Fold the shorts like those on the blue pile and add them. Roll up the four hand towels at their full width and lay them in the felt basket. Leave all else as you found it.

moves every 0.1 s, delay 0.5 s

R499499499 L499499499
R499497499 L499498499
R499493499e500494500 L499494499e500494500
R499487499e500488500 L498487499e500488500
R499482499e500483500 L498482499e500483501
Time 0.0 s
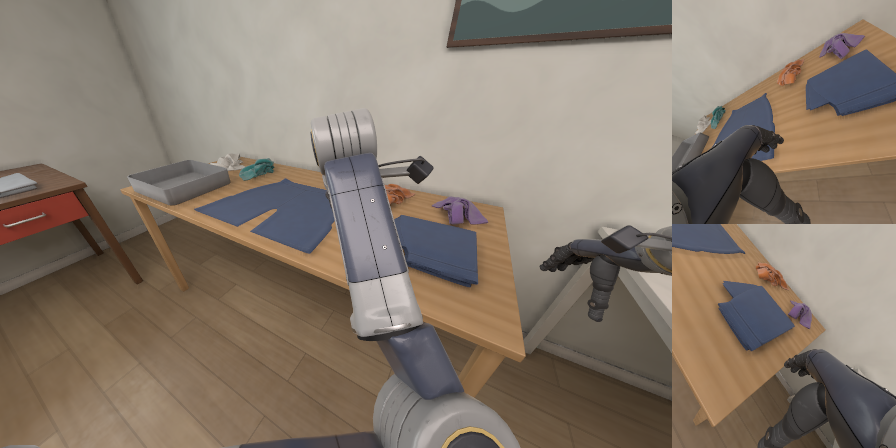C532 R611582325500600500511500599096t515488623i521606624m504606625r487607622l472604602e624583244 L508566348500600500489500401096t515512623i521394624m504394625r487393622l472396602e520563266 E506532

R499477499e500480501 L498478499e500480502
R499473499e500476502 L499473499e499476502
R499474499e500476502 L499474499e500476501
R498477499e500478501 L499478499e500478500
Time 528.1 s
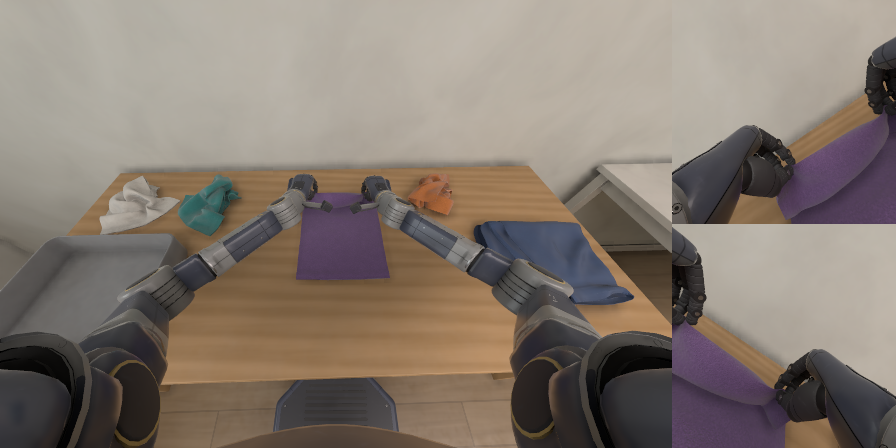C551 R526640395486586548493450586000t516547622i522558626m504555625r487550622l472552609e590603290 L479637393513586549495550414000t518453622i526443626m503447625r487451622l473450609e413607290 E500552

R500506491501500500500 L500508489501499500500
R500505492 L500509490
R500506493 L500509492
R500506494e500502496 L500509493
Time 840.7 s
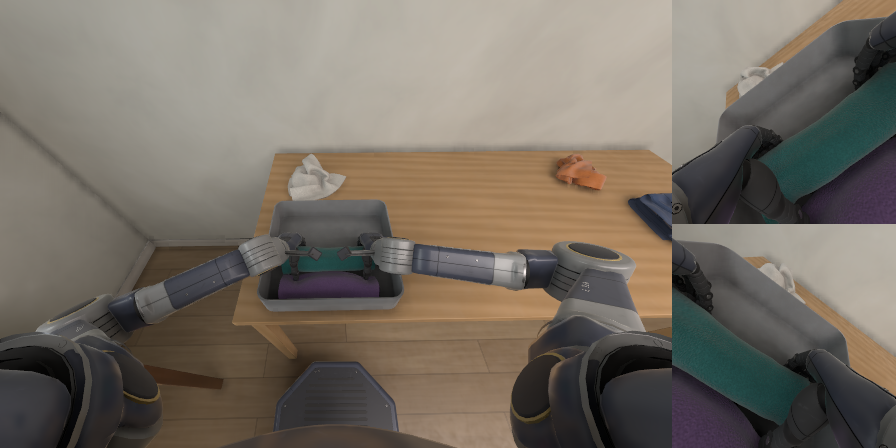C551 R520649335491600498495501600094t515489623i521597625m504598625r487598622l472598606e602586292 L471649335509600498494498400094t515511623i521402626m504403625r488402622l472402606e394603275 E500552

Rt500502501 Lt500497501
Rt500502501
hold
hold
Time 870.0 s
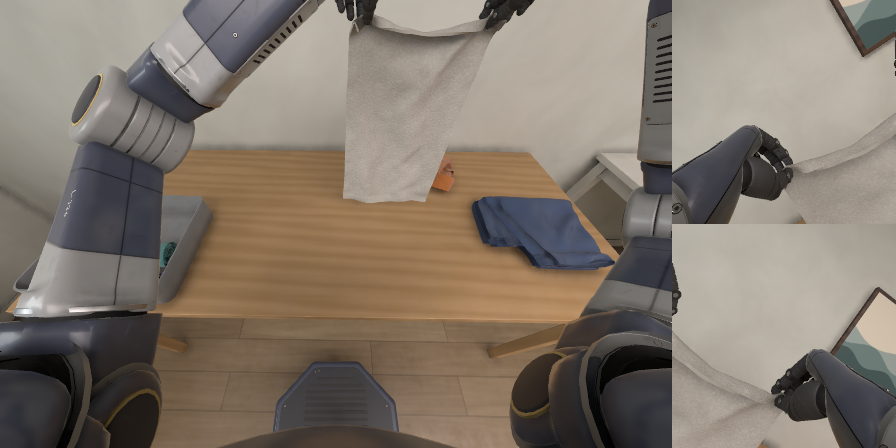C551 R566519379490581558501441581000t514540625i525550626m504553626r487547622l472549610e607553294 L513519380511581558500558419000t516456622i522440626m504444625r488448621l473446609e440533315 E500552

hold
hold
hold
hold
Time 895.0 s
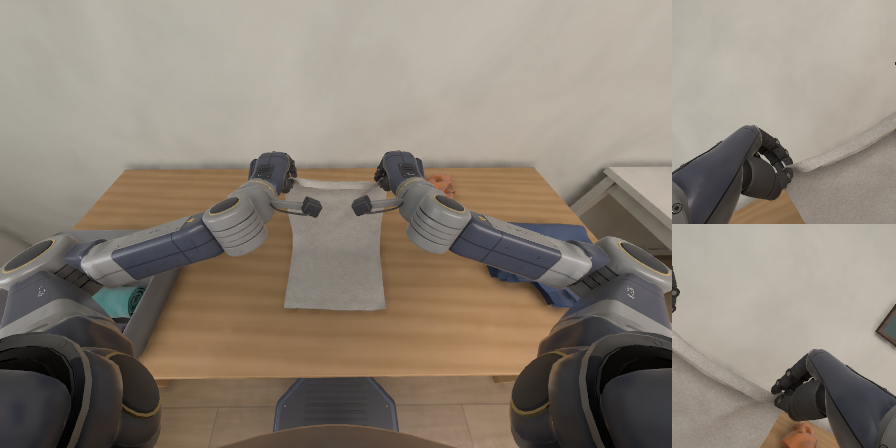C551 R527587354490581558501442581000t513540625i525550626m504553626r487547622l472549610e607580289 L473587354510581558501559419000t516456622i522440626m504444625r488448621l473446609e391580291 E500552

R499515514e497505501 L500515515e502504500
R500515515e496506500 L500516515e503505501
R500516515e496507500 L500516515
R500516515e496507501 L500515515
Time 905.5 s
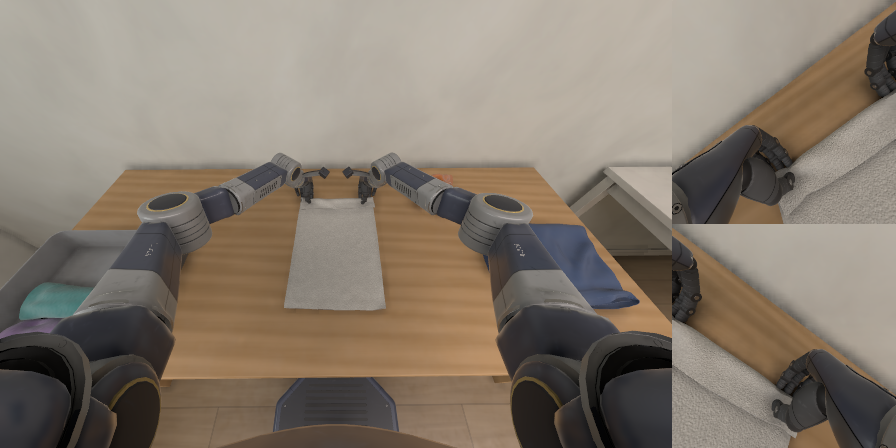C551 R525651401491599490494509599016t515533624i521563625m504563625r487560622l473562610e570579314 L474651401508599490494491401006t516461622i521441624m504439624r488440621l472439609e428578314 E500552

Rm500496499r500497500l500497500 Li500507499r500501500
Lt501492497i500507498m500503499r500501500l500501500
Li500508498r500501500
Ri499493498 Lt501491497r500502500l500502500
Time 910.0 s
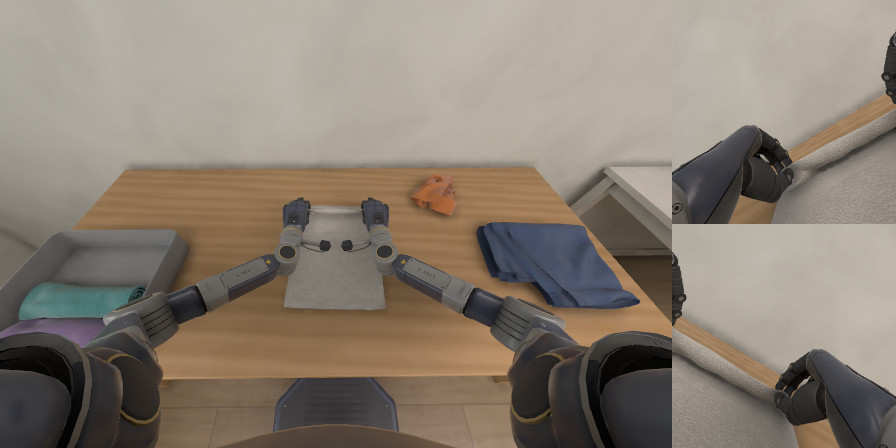C551 R525646380490570571503429571000t517543622i521558625m504556625r487552622l472554610e589613278 L474646380510570571503571430000t516457621i521442625m504443624r488448621l472445609e408612280 E500552

hold
hold
R500499496 L500499496
R500499494 L500499493
R500499495
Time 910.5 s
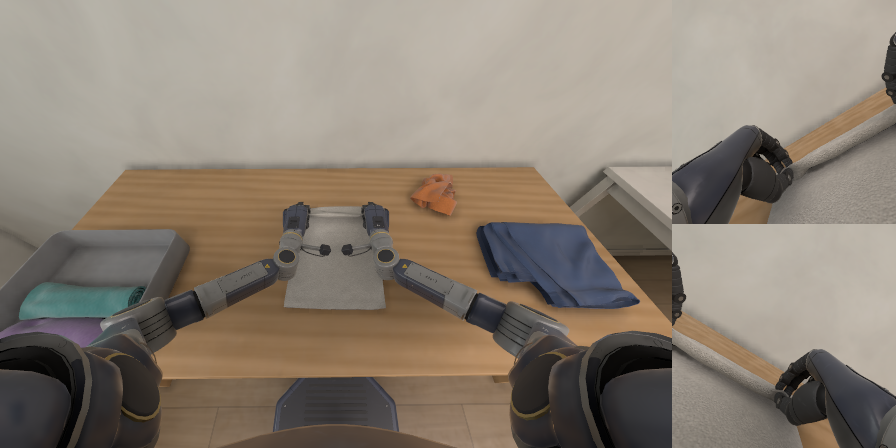C551 R525648378490571569503431572000t517543622i521558625m504556625r487552622l472554610e590614275 L474648378510571569503569428000t516458621i521442625m504443624r488448621l472445609e407613278 E500552

Re502497503 L500500497
R500500499 L500500499
hold
hold
hold
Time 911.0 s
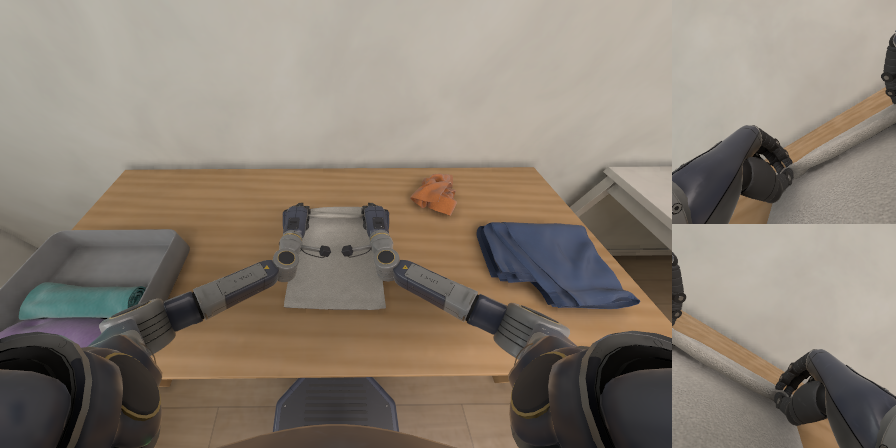C551 R525648377490571569503431572000t517543622i521558625m504556625r487552622l472554610e590615274 L474647377510571569503569428000t516458621i521442625m504443624r488448621l472445609e407613277 E500552

R501498500497500500500t500509497 L499498500497500500500
R502497501494499500500t500508497i500491497 L498497501494501501500t500492498
R502497501492499499500t500504499i500493498m500498499r500501500l500501500 L498497501492501501500t500494498i499508497m500502499e494489510
R502498500491499499500t499498501i500497499m499500500r500504500l500504500 L499498500491501500500t500495499i500507498
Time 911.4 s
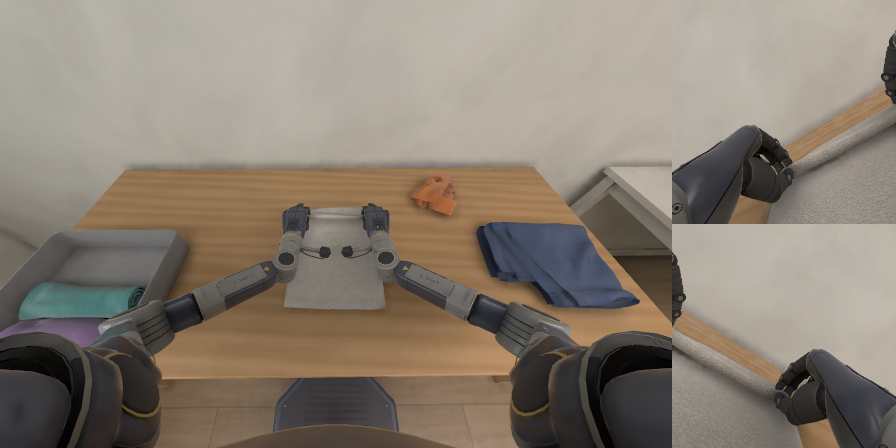C551 R525648376490571569503431572000t517543622i521558625m504556625r487552622l472554610e591614275 L474648376510571569503569428000t516458621i521442625m504443624r488448621l472445609e407613277 E500552

R501498500490499500500t498494502i499499500m500502500r500506500l500505500 L499499500490501500500t500497499i500507498m500501500l501501500
R500498500489499500500t498494502l500505500 L499499500490501501500t500498500i500506498
R500498500489499499500t498495501 L499498500489501501500t499499500
R500498500490499499500t498495501i500501500m500502501r500503500l500503500 L500498499489501500500i499505499
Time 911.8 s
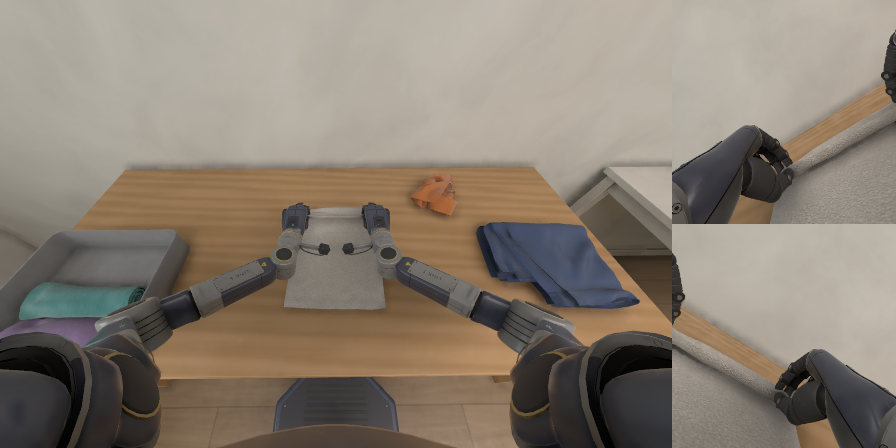C551 R525648377490576565502435576000t517543622i521558625m504556625r487552622l472554610e592613276 L474647376510576565501565424000t516458622i521442625m504443624r488448621l472445609e406612278 E500552

R500499499489499499500t499497500i500502500m500502500 L501499499489501501500t499500500i499503499m501500500r500498500l500498500e497479518
R500499499488499499500t500499500m500501500 L500499500488501501500t499504501i500501500m500498501r500495500l499495500
R500499500488499499500 L500499500488501501500t499506502i500498500m500497501r500493500l500494500
R499499500488499500500t501499500i500502500m500502500r500502500l500503500 L500499499488501500500t499508501i500496500m500495500r500492500l500494500
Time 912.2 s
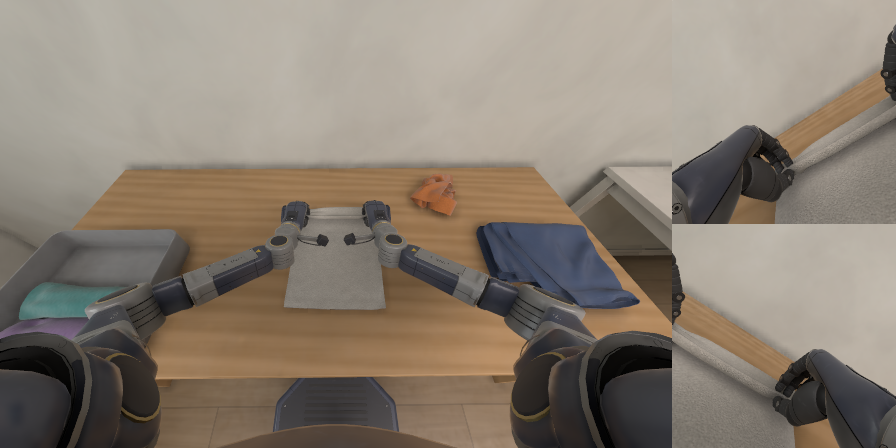C551 R525648377490585552500448585006t516537624i521558625m504558625r487558622l472559610e594607281 L473647376510585552500553415001t516459623i521442625m504443625r488448621l473446609e403606283 E500552

R499498499489499500500 L500499499489501500500t500507501i500495500l500494500
R500499499490500499500 L500499499490501500500t500503500i500496500m500498500l500496500
R500499499491500499500t500499500e498482514 L501499499491501501500i500497500
R500499500491499500500t500497500i500503500m500503500r500503500l500502500 L500499500491500501500t500502500i500496500m500498501r500498500l500497500
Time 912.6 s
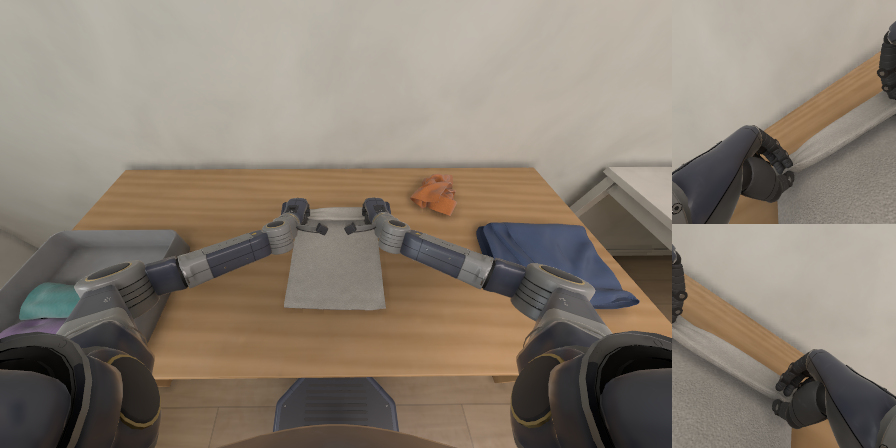C551 R525648376490593537498463593011t515534625i521559625m504559625r487560622l472561610e596599288 L473648376510593537498537407004t515462623i521443625m504443625r488445621l472443609e402598290 E500552

R501500500489499499500 L500500500489501501500i500496500m500498500e505481514
R500500499487499499500t500497500i500504500m500503500r500503500l500503500 L499501499487501501500t500504500i500494500m500496500r500496500l500496500
R500500499488499499500t500497500i500503500m500503500r500503500l500503500 L500501499488501500500i500495500
R500499499490499500500 L500500499490501500500i500499500m500497500r500497500l500498500
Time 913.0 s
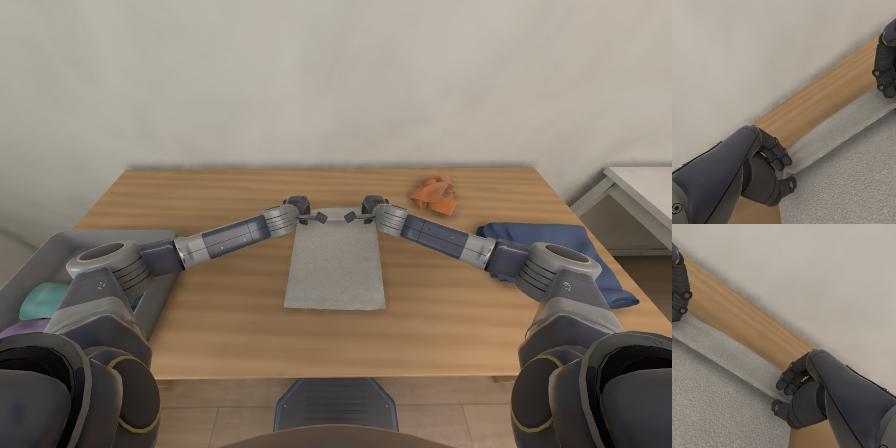C551 R525648376491597522497477597013t515533625i521561625m504561625r487562622l472564610e596591294 L474648375510597523497523403015t515469625i521438625m504439625r488438621l472437609e402590296 E500552

R500498498493499500500t500498500 L500497498493501500500i500501500
R500496498m500501500 L500495498i500502500
R500496499498500500500 L500496498498500500500
R500496499 L500496499
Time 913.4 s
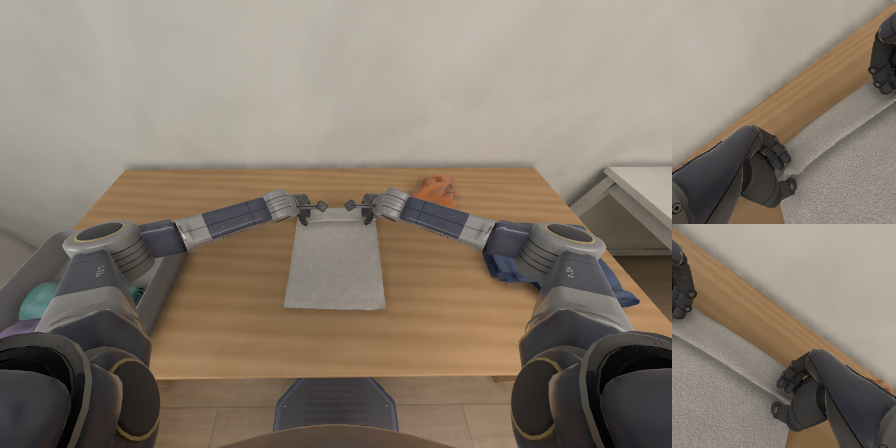C551 R525648375491600504496496600020t515530625i521564625m504564625r487565622l472567610e594584300 L474648375509600504495504400022t515471625i521433625m504436625r488435621l472433609e404583301 E500552

R500495499500500500500 L500495500
R500495499501500500500 L500495500501500500500
R500494500502500500500e500496502 L500494500502500500500e500495502
R500494501502500500500t500499500i500501500m500501500r500501500l501501500 L500494500502499500500t500501500i500499500m500499500r500499500l500499500
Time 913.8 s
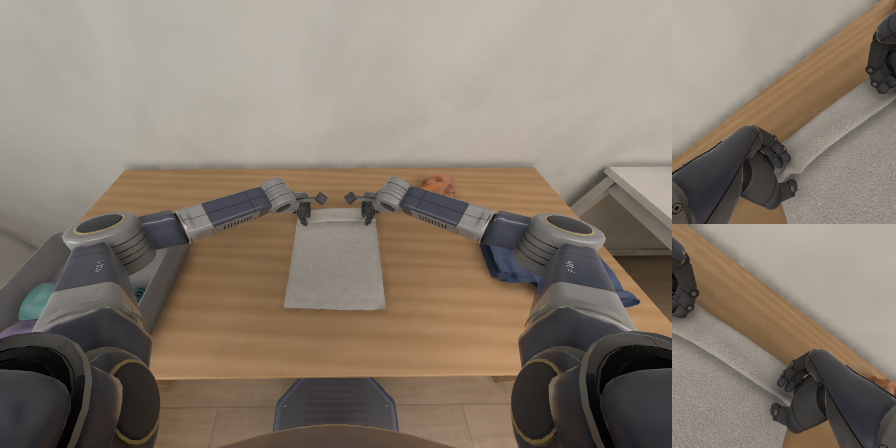C551 R525647374492600495494505600024t515527625i521566625m504566625r487567622l472568610e593581302 L474647374509599495494495400024t515472624i521433625m504433625r488433621l472432609e405580303 E500552

R500493503503500500500 L500493503503499500500
R500491506504501500500t500498500i500502500m500501500r500502500l500502500 L500491506504500500500t500502500r500499500l500498500
R500490507504501500500 L500490507504500500500i500499500m500499500r500499500
R500491507504500500500 L500491507504500500500
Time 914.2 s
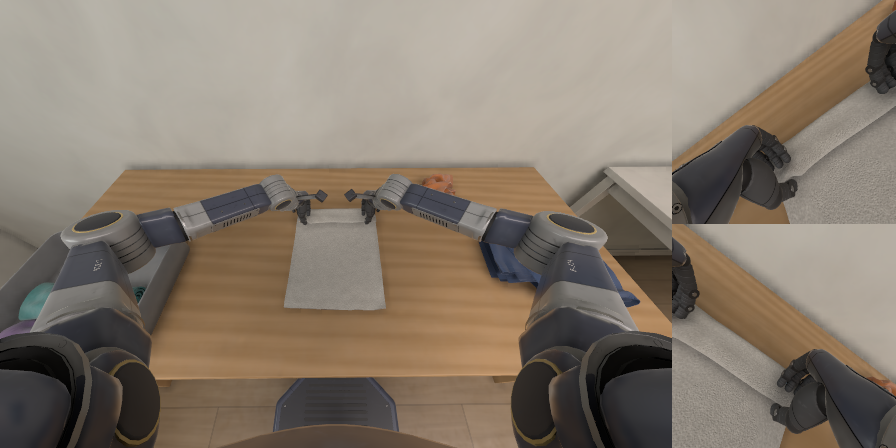C551 R525646374492599495494505600024t515527625i521566625m504567625r487567622l472568610e593580303 L474645374509599495494495400024t515472624i521434625m504433625r488433621l472432609e405579303 E500552

R500494504 L500494504
L500497501
hold
hold
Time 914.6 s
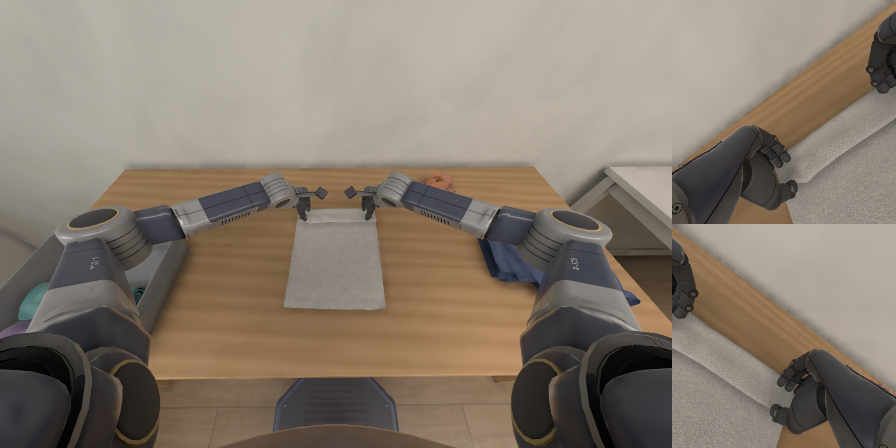C551 R525642377492600500495500600026t515526625i521567625m504568625r487568622l473570610e593578303 L474642377509600500495500400026t515474624i521433625m504432625r488432621l472430609e405577304 E500552

hold
hold
L500500499
hold
L500500499
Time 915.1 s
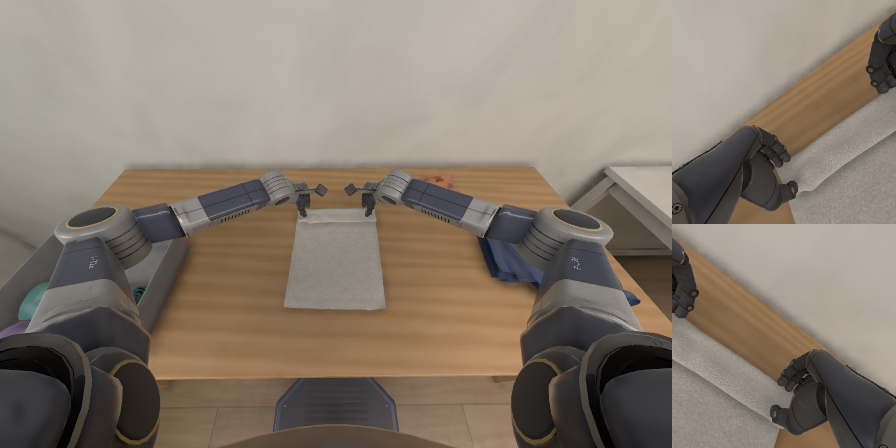C551 R525640379492600502495497600027t515525625i521568625m504568625r487569622l472570610e593578303 L474640379509600502495503400028t515474624i521432625m504432625r488431621l472430609e405576304 E500552

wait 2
R499503507498500500500t500499500i500502500m500502500r500501500l500502500 L501504506498500500500t500502500i500498500m500499500r500498500l500498500
R498508514496500500500 L501508514496500500500
R498510517496500500500 L501510518496500500500r500499500
R499510515496499500500t500501500i500499500m500499500r500499500l500499500e483499510 L501510517496500500500t501499500i500501500m500501500r500501500l500501500
R499510509496499500500 L501510510496500500500m500501500
R500510503496500500500i500499500m500501500l500498500 L501510502496501500500t500498500i500502500m500502500r500502500l500502500
R500512499495500500500t501506499i500497500m500499500r500499500 L500512499496501500500t500495499
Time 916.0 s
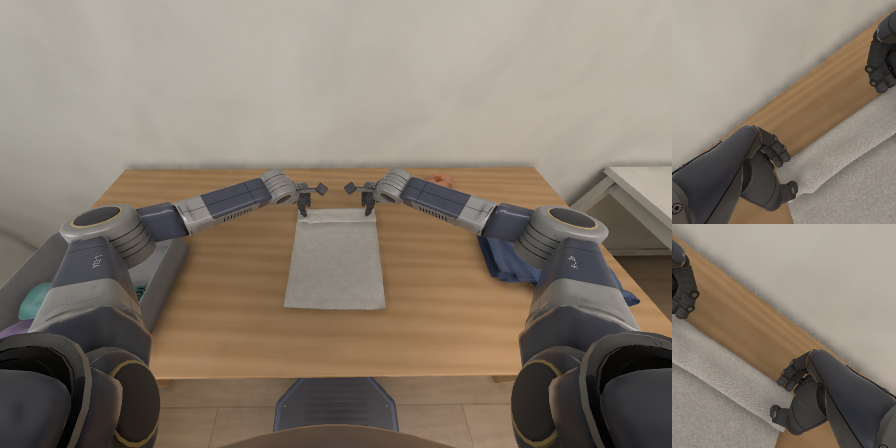C551 R525641381492600500495499600029t515525625i521569625m504569625r487569622l472571610e592578304 L474642381509600500495501400029t514475624i521431625m504431625r488431621l472429609e406577305 E500552

R500512498495500500500t500501500i500499500 L500512499495500501500t500499500i500501500
R500508499497500500500i500499500 L500508499496500501500
Rt500498500 L500503499
Rt500498500
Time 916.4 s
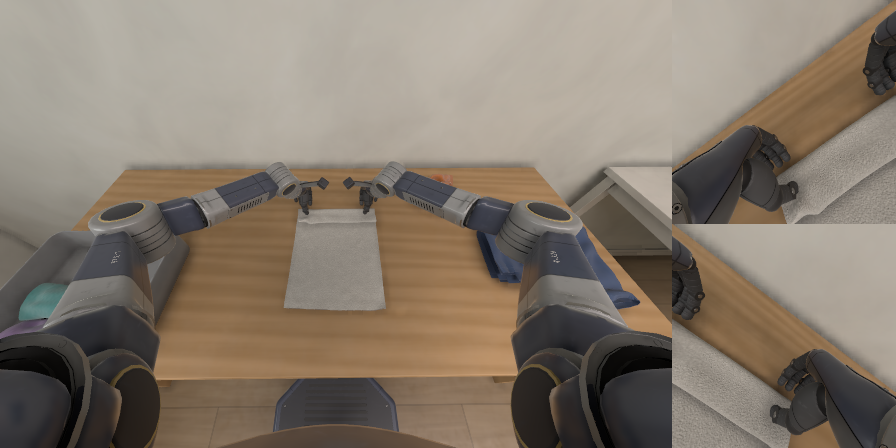C551 R524647386492599493494506600028t515526625i521569625m504568625r487569622l472571610e586578307 L474647386509599493494494400029t515475624i521431625m504432625r488431621l472429609e413578308 E500552

hold
Rt500501500i500498500m500497500r500498500l500497500 Lt500498500i500503500m500502500r500503500l500503500
R500501498499500499500t500503500i500497500m500499500r500494500l500494500 L500501498500500500500t500495499i500502500m500502499r500506500l500506500
Rt500502500i500496500m500497500r500497500l500496500 L500501498499500500500t501488497i500505499m500504499e502498502
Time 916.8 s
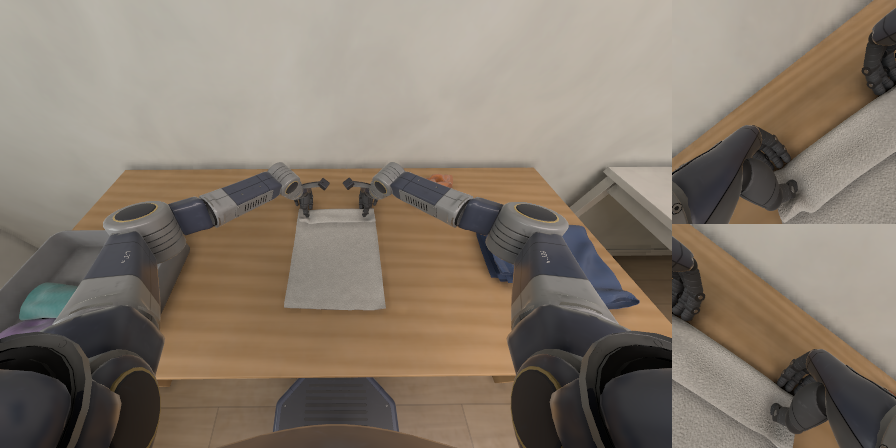C551 R524651386492599487494512599025t515527624i521567625m504568625r487568622l472570610e582580309 L474651386508599487494487401026t515473624i521432625m504433625r488432621l472430609e416580310 E500552

R500501498499500500500t500499500i500499500m500500501r500496500l501496500 L500502498t502483495i500508498m500505498r500504500l500504500
R501501498498500500500t501505499i500496499m500498500r500496500l501496500 L500501498499500500500r500502500
R501501498498500500500t501512497i500493498m500496499 L500501498498500500500m500504499r500502500l500502500
R500501498498499500500t501516496i500491497m500495498 L500501498498500500500t500493498i500503499m500503500r500502500
R500501498497499500500t501514496r500498500l500498500 L500501498497500500500r500502500l501502500
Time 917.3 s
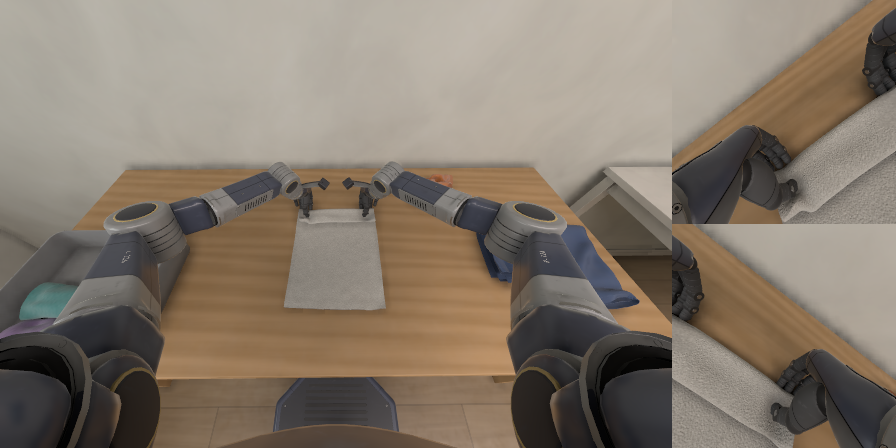C551 R524651386492599486494513599022t515528624i521565626m504566625r487565622l472566610e582580309 L474651386508599486494487401023t515472624i521434625m504434625r488436621l472434609e416580310 E500552

R500500498497500500500t501510497i500494498m500496499r500498500l500498500 L500500498497501500500t500494498i500504499r500502500
Rr500498500 L500500498498501500500t500493498m500503499l500502500
Rr500498500l500498500
Rt500507498i499494499m500498500r500498500 Li499505499m500503499r500501500l500502500
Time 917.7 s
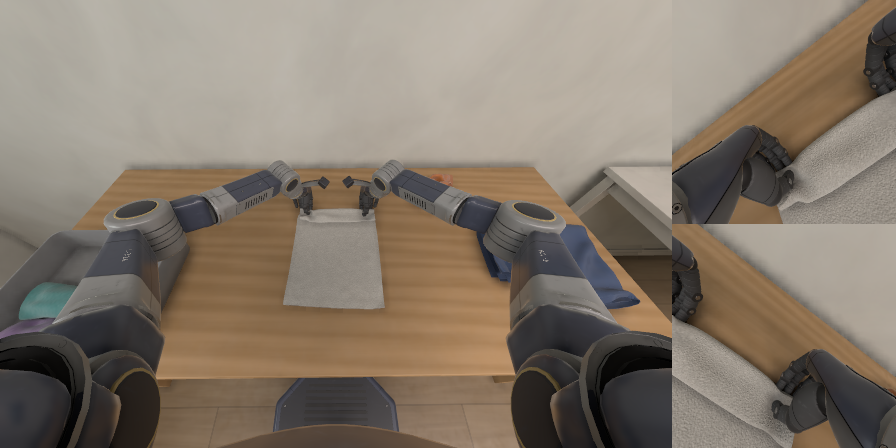C551 R525651386492598483494516598013t515534623i521560624m504563625r487560622l473562610e581580309 L475651386508598484494484401007t517461621i521440624m504438624r488439621l472437609e417579310 E500552

Lt500493498m500504499r500502500
Rt500508498m500498500r500498500l500499500
Ri500493498m500497499r500498500l500498500 Ll500501500
Rt501509497i500492498 Lt501492497i500506498r500501500l500501500
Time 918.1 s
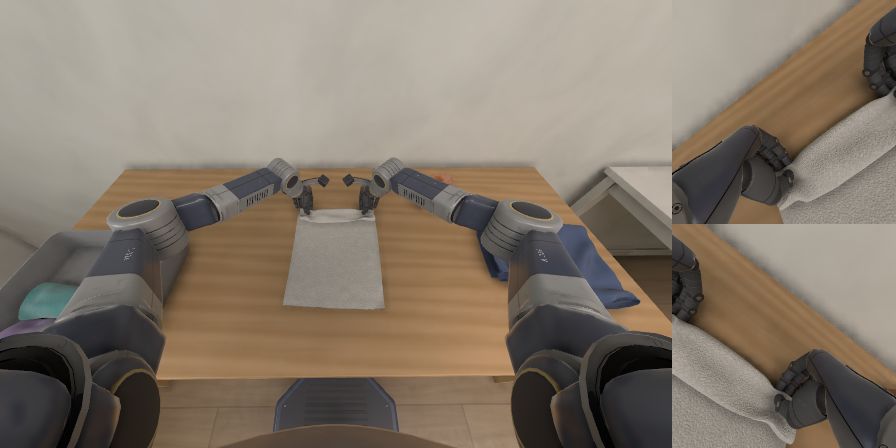C551 R524651385492598480493519598004t516540621i521558624m504560624r487558622l473560610e580580310 L475651385508598480493481402005t516459621i521440624m504439624r488441621l472439609e418579311 E500552

Rm500496499r500498500l500498500 Lm501504499
Ll500501500
Rt500510496l500499500
Ri500492497r500499500l500499500 Lr500501500
Rm500497499 Lt500491497
hold
R500496497504500500500t500511496i499492497r500499500 L499497497504499500500
R500492496508501500500l500499500e511496496 L499493495508499500500i500507498
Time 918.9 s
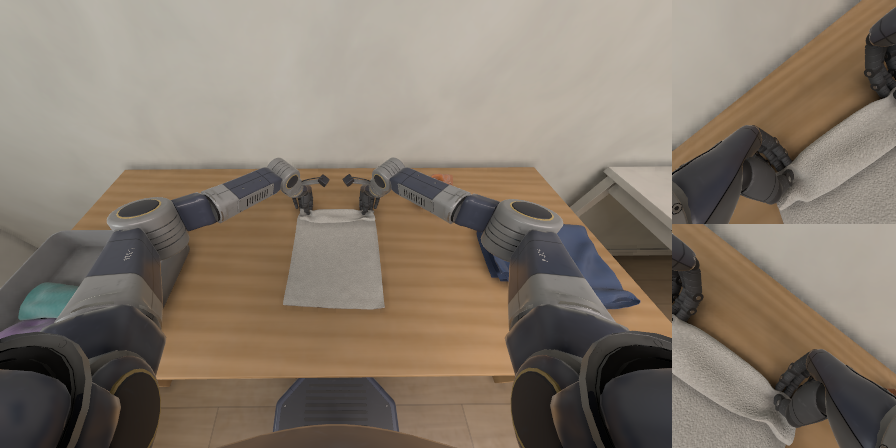C551 R525651385492598480493519598002t516540622i521557625m504557624r487554622l472556610e580580310 L475650385508598480493481402004t516459622i521441624m505441625r488444621l472442609e418579311 E500552

R501490495509501500500e513495495 L499491494510499500500m500504498l500501500
R501490494510501500500i499491497e513498494 L499490494510499500500
R500491493512501501500e515502491 L499490493512499499500
R500491492514501501500e516505489 L499491492514499499500
R500491490515501501500i500491497e515508488 L500492491515498499500m500504499
R500491490515501501500m501497499 L500492490514498499500r500501500
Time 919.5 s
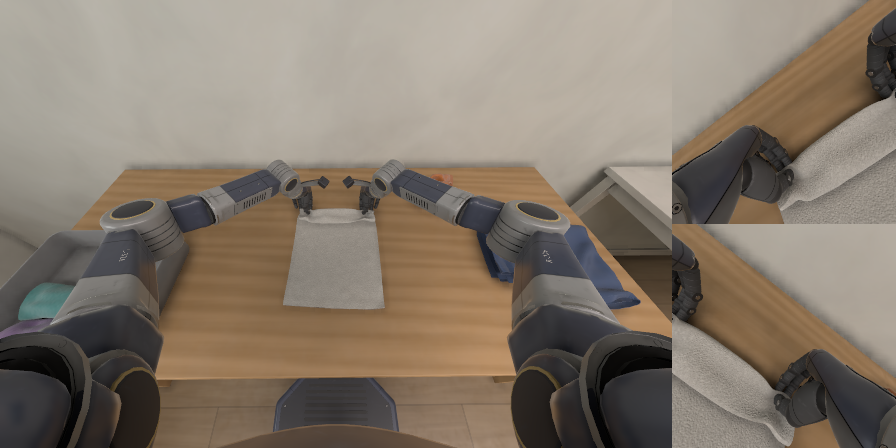C551 R525649385492599486494514599001t516541622i521557625m504557624r487553622l472555610e583579308 L475649385508599486493486401003t516458622i521441624m505440625r488444621l472442609e415578309 E500552

R500494491513501501500 L500493491513499500500e491510489
R500497492511501500500r500499500 L500496492512499500500m500505498
R500497493511501500500 L500497493511499499500
R500497493512501501500 L500497493511499499500
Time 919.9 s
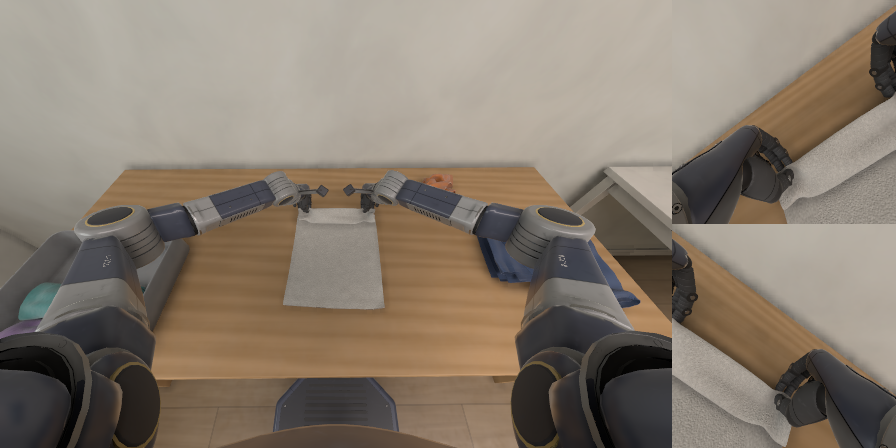C551 R525645383491600504495496600001t515541622i520557625m504557624r487553622l472555610e590579304 L474645383509600504495505400003t516458622i521441624m504441625r488444621l472443609e408579305 E500552

R501497493512501501500 L500497493512499500500
R501498492511501500500 L500498492512499500500t500492497
R500499491512501500500e500521484 L500499492513499500500
R500501491514501501500e499524480 L500500491514499499500
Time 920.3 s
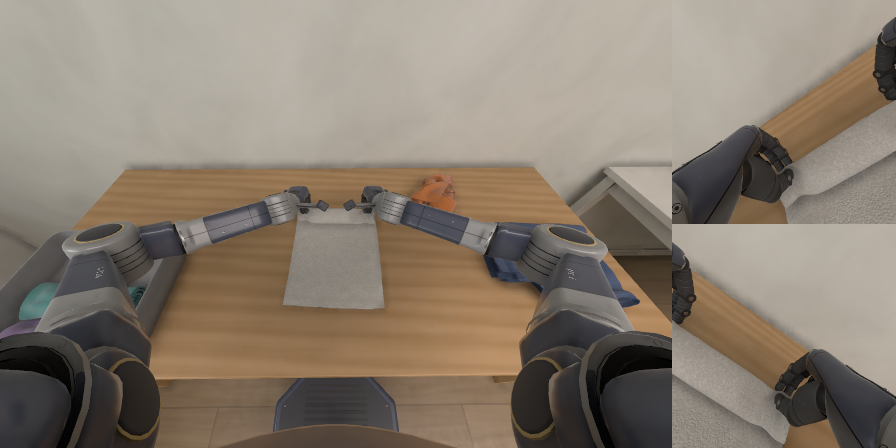C551 R525642380491597524497476597001t516541622i521557625m504557624r487553622l472555610e595585299 L474642380510597524497525403002t516458622i521441625m504441625r488445622l472443609e403584300 E500552

R500501491515501501500e497526477 L500501490515499499500
R500501490514501501500e496525477 L500501490514499499500
R500502488511501500500m500496499e497519480 L500502488510499500500i499508498
R500504485507500500500e499513484 L500503485507499500500
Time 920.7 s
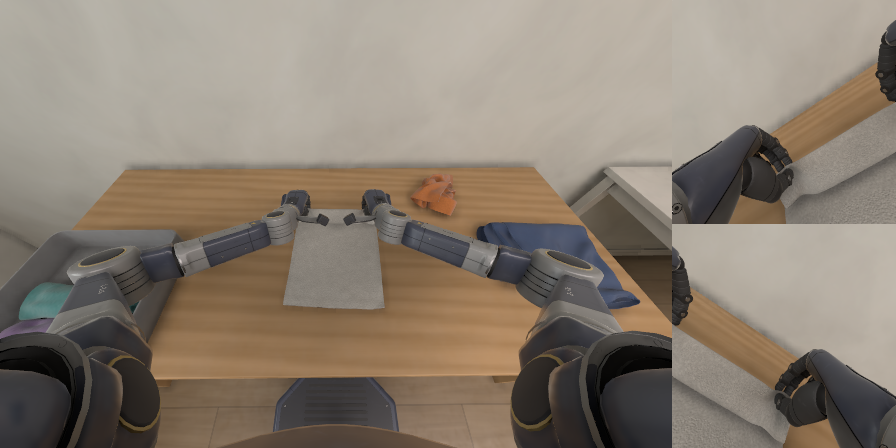C551 R525641378490591541499459591001t516542622i521558625m504557625r487552622l472555610e597594291 L474641378510591541499541409002t516458621i521441625m504441625r488445621l472443609e401593293 E500552

R500505484 L500505484l500501500
R500507484l500499500 L500507484t501491497r500501500e498503492
R500508485498500500500i499490496 L500508485498501500500m500505498
R500508486496500500500t501510496 L500508486496501500500
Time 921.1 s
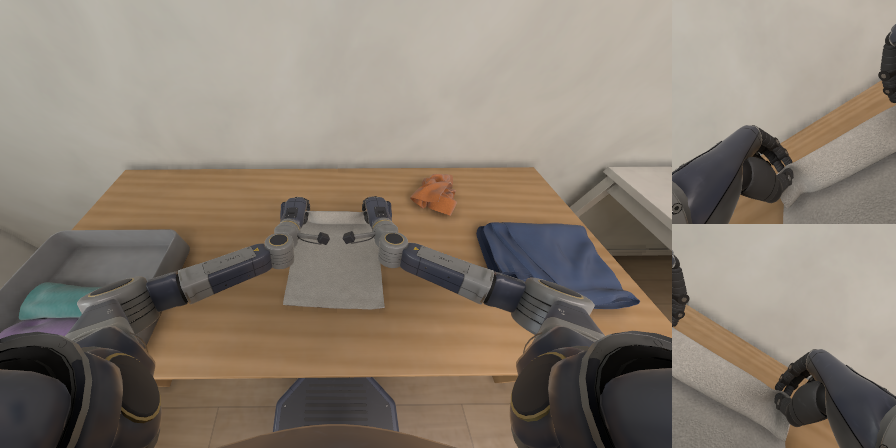C551 R525641375490580559501441581000t516542622i521558625m504557625r487552622l472555610e596605282 L474641375510580559501559419002t516457621i521441625m504441625r488445621l472443609e402604283 E500552

R500507488496500499500 L500507488496500501500i500508497
R500505490 L500505491l500501500
R501502494499500500500 L500502495499500500500
hold
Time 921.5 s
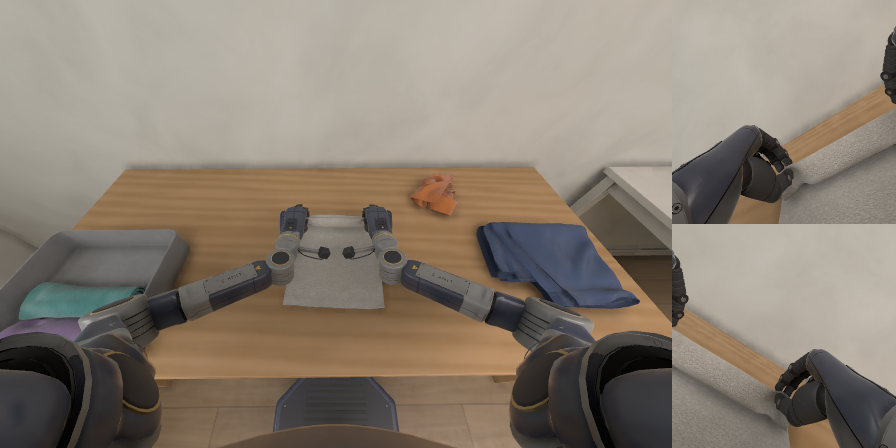C551 R524643369490576564501436577000t516542622i521558625m504557625r487552622l472554610e596609275 L474643369510576564502564423002t516458622i521441625m504441625r488445621l472444609e401608278 E500552

hold
hold
hold
R501499500504500500500t501509497i500490497 L498499499504500500500
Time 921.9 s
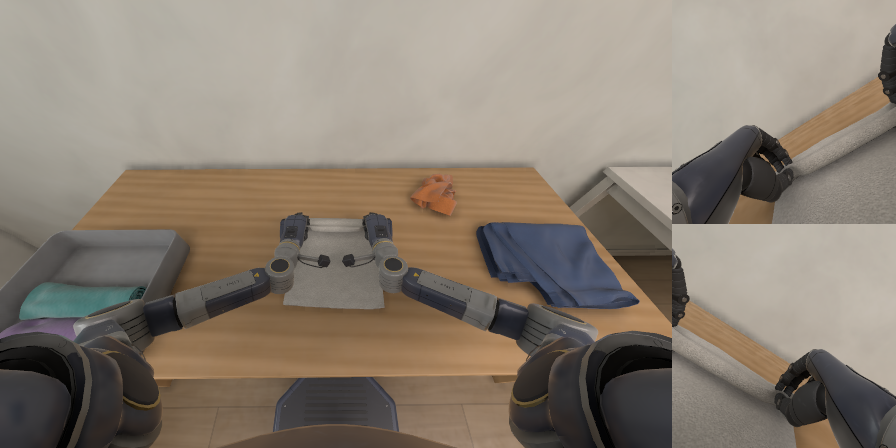C551 R524647364490579560501440580000t516542622i521558625m504556625r487552622l472554610e597610273 L474647364510579560501561420002t516458622i521441625m504441625r488446621l472444609e400609276 E500552

R502498500507501500500i500491497 L497498499507499500500t500492497
R502498499500500500500t500505499i500493498m500498499r500501500l500502500 L498499499499500500500t500494498i499507498
R501499500490499500500t499499501i499497499m500500499r500504500l500505500 L499498500490501500500t500495498i499506498
R501499501485499499500t499495502i499500500m500501500r500506500 L499498501486501501500t500496499m500504499
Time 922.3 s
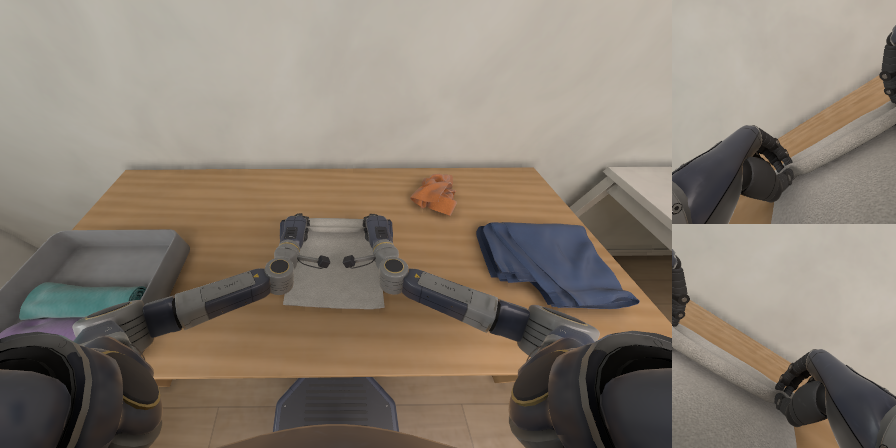C551 R525647363490580560501440580000t516542622i521558625m504557625r487552622l472554610e597610272 L474647363510579560501560420002t516458622i521441625m504441625r488446621l472445609e400609275 E500552

R500499500485499499500t499493502i499501500m500503500r500507500l500505499e506481522 L500499501485501501500
R500498500487499499500t499493501i500502499l500505500 L500499500486501501500t500498500i500504499m500502499r500499500l500498500
R499498499488499499500 L500498499488501501500t499503501i500501500m501500499r500496500l500495500e496481519
R499498499488499500500t500499500i500501500l500502500 L501498498488501500500t499506502i500499501m501499500r500494500l500494500
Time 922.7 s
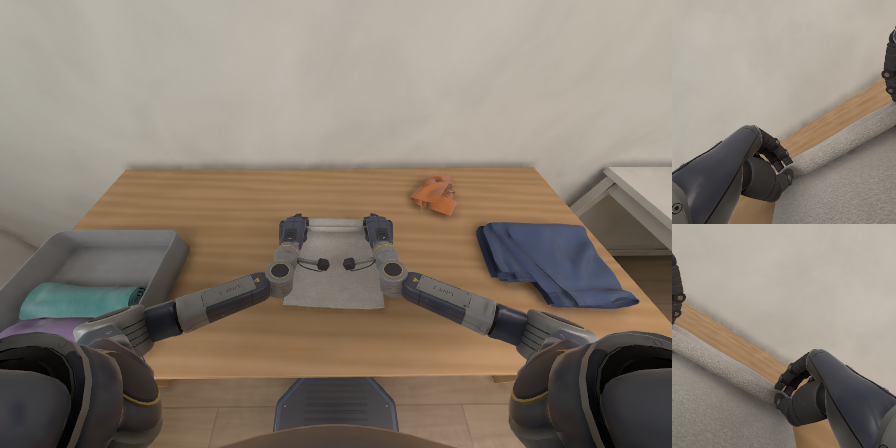C551 R525647363490578562501437578001t516542622i522558626m504557625r487552622l472554610e597611271 L474647363510578562501562422002t516458622i521441625m504441625r488446621l472445609e400609274 E500552

R500499499488499500500t500499500i500502501m500502500r500502500l500502500 L500499499488501500500t499509501i500497500m500496500r500493500l500493500
R500499499489499499500t500499500l500502500 L500499500490501501500t499508501
R500499499491499499500i500501500 L500499500491501501500t500504500
R500499500491499500500e500484513 L500500499491501500500
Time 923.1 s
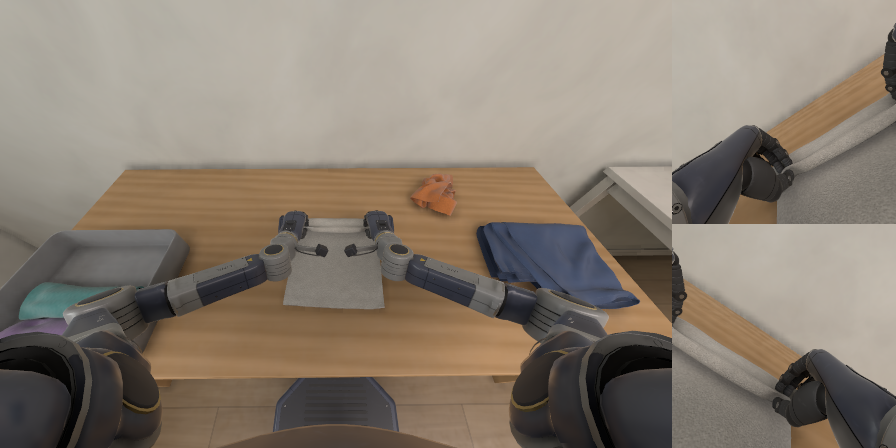C551 R525647363490589544500455590009t515535624i521559626m504559625r487559622l472560609e600604279 L474647363510589544499544410003t516459623i521442625m503442626r488446621l472445609e398603281 E500552

R500500500491499500500t500498500i500503500m500502500r500503500l500503500 L500499499491501500500t500501500i500497500m500498500r500497500l500497500
R500499499490499499500t500498500 L500499499489501500500e502482514
R500499499488499499500t500496500i500504500m500503500r501504500l500504500 L500500499488501501500t500504500i500496500m500496500r500496500l500496500
R500500499488499499500i500503500m500503500 L500500499489501501500r500497500
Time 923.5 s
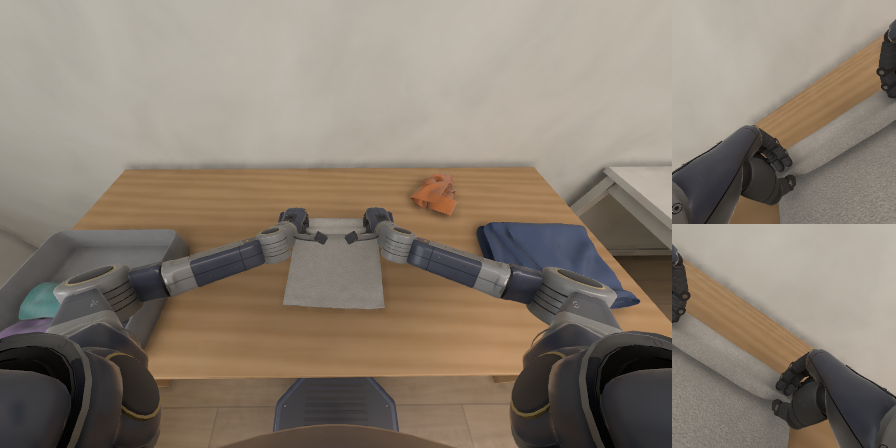C551 R525647363491596528498472596013t515533624i521561626m504561625r487561622l472563609e601596286 L474647363510596528498528404013t515467624i521440625m504439625r488439621l472437609e397595288 E500552

R499500498490499500500t500497500r500502500l500502500 L501500498490501500500i500498500
R500498498493499500500 L500498498493501500500
R500496499e498492506 L500496499
R500495499499500500500 L500496499498500500500
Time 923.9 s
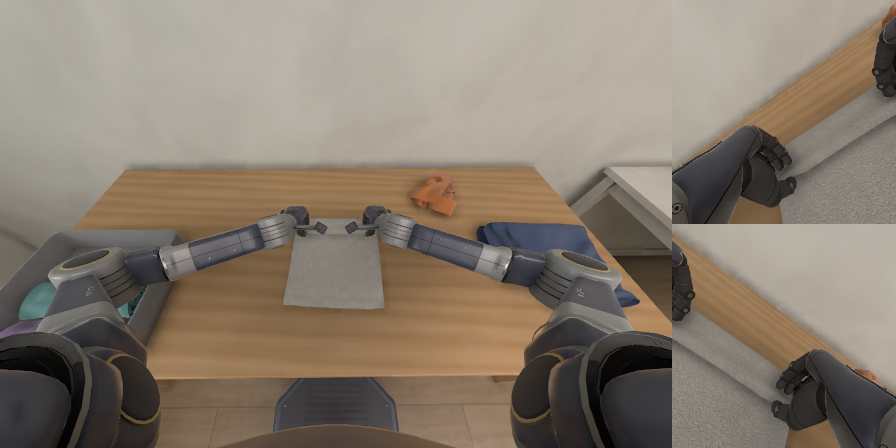C551 R525647362491599513496486599017t515531624i521563626m504563625r487564622l472566609e600590291 L474647362510599513496513401018t515469624i521437625m504437625r488436621l472434609e398589293 E500552

R500496499499500500500 L500496499
R500495500 L500495500
R500495500501500500500 L500494500501500500500e500495502
R500495500502500500500 L500494500502500500500
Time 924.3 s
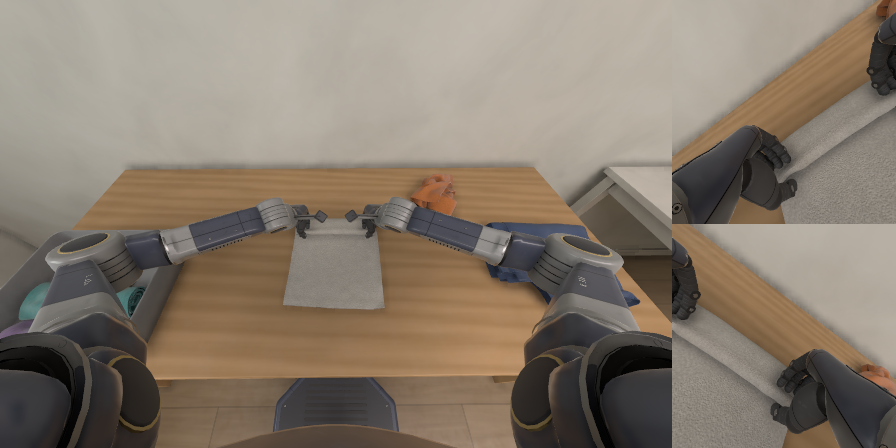C551 R525647361491600498495501600023t515528624i521566626m504566625r487566622l472568609e599585295 L474647361509600498494499400024t515472624i521434625m504434625r488433621l472432609e399584297 E500552

R500494500t500499500i500501500m500501500r500501500l500501500 L500495500502500500500t500501500i500499500m500499500r500499500l500498500
R500492503502501500500 L500493503502499500500
R500491506503501500500t500498500i500502500m500502500r500502500l500502500 L500491506503499500500t500502500i500498500m500498500r500498500
R500491508503500500500 L500490508503500500500
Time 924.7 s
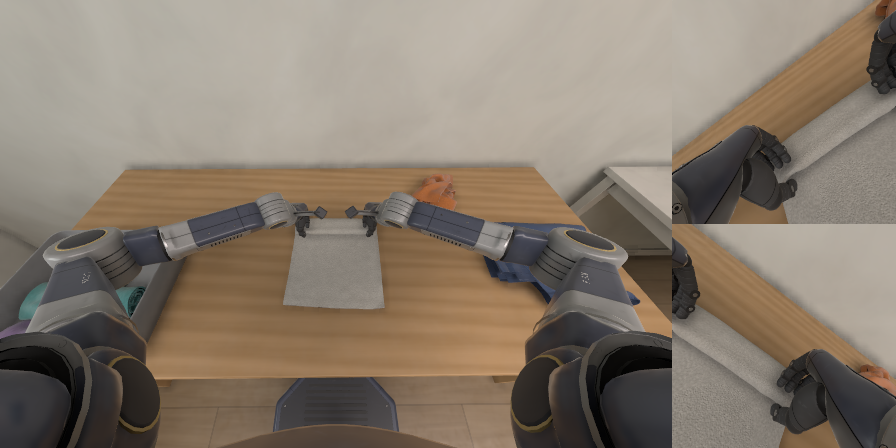C551 R525645361492600497495503600024t515527624i521566626m504566625r487567622l472568609e599583296 L474645361509600497494497400024t515472624i521434625m504434625r488433621l472432609e399583297 E500552

R500491508 L500491508502500500500
R500494504501500500500 L500495504
hold
L500499499
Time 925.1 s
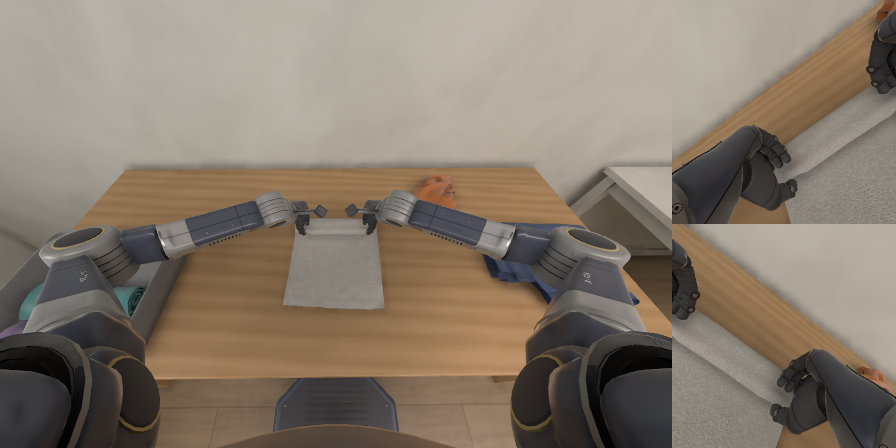C551 R525643362492600499495501600024t515527624i521566626m504566625r487567622l472569609e599583296 L474644362509600499495499400024t515473624i521434625m504433625r488433621l472431609e399581298 E500552

hold
R500501500t500497500i500503500m500503500r500503500l500503500 L500500500t500503500i500497500m500497500r500497500l501496500
R499505507497500500500 L500505508497500500500
R499509515493499500500 L501510515493501500500
